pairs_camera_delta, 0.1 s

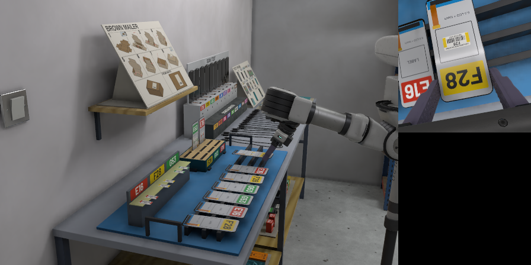R 274 90 1656, -47 80 37, 36 -21 91, 71. Camera 632, -1 -96 -28

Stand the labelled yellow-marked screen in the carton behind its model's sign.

position x=-12 y=-30 z=-7 rotation rx=-9.0 ry=+8.3 rz=+5.9 grip=-4
